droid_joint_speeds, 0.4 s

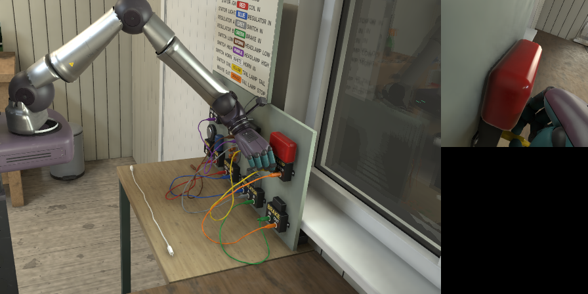R joints 27 51 6 81 100 -41 -40, 625 -353 208, 35 -18 -92, -11 -98 15, 0, tips 15 37 106, 18 56 110, 6 45 63, -11 43 56, -22 42 51. Torso joints 755. Base. Camera -85 -1220 742, 49 78 -39, 86 -50 7

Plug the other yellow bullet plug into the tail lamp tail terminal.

[0.01, -0.02, -0.01, 0.04, 0.00, -0.01, 0.01, 0.98, -0.009, -0.050, 0.028, -0.010, 0.055, 0.035, 0.000, 0.000, 0.000, 0.000, 0.000, 0.000, 0.000, 0.000, 0.000, 0.000, 0.001, 0.000, 0.002]
